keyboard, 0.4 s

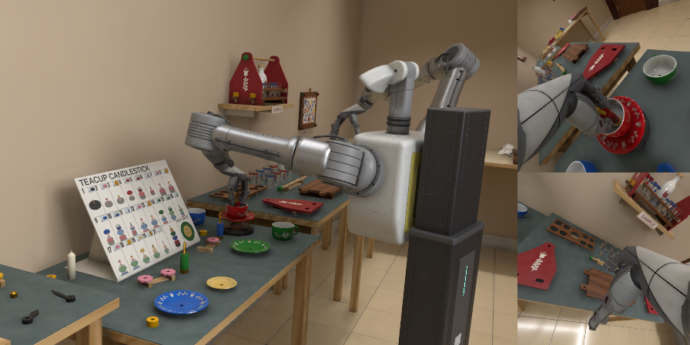R 365 238 2114, 0 100 0, -76 0 65, 104, tips 9 -10 133, 25 112 135, 7 113 135, -11 113 131. L -57 459 1848, -2 100 0, -72 -1 -70, 16, tips 16 -34 133, 25 -67 135, 6 -66 134, -11 -46 60. Base. Camera 570, 1 19 98, 100 -5 0

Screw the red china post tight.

R> w1 L> d1 e44 x15 thumb -1 0 0
